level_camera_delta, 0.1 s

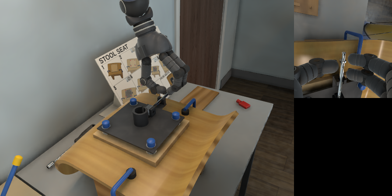R 39 386 626, 31 90 -29, 76 -42 -49, 14, tips 0 -20 158, 15 18 160, -15 17 160. Base. Camera 625, -4 54 84, 100 7 0

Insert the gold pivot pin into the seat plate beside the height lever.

R490488506500498500499t500501500i500499500m500500500 B500500500
